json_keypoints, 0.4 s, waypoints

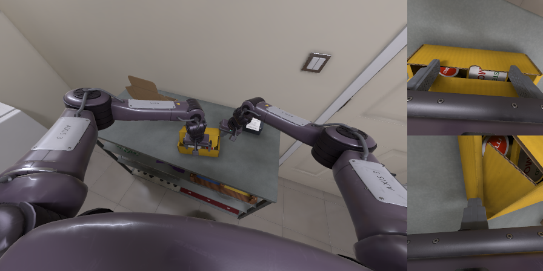R 616 -17 86, 16 36 -92, -5 93 35, 0. L 500 103 93, 14 1 -99, -5 100 0, 109. Base. Head 9 53. Camera 127 12 710, 60 10 -80, 16 -99 0
{"right": {"points": [596.7, -59.8, 196.4, 616.7, -26.3, 82.5, 615.7, -7.7, 89.6]}, "left": {"points": [483.2, 102.2, 212.3, 496.6, 168.0, 93.7, 503.1, 38.8, 93.2]}, "base": [0.0, 0.0, 0.000], "head": [0.163, 0.921]}

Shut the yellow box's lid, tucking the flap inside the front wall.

{"right": {"points": [594.7, -59.3, 186.2, 613.8, -27.9, 71.5, 612.8, -8.9, 78.3]}, "left": {"points": [431.8, 97.9, 234.3, 454.0, 144.0, 116.9, 458.4, 54.8, 116.7]}}
